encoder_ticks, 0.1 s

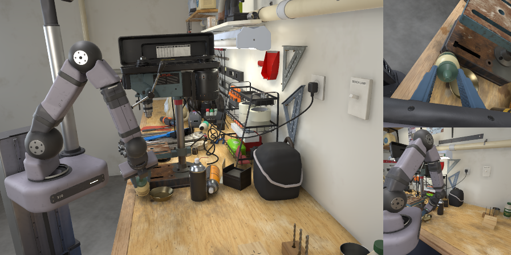R joints -40 27 138 66 46 2, 138 302 994, -50 44 -75, 43 87 23, 44. Torso joints 914. Camera 981 -394 1497, -61 74 -27, 78 62 -5
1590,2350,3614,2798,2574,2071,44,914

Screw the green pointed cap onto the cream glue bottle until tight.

1592,2362,3611,2804,2573,2059,34,915
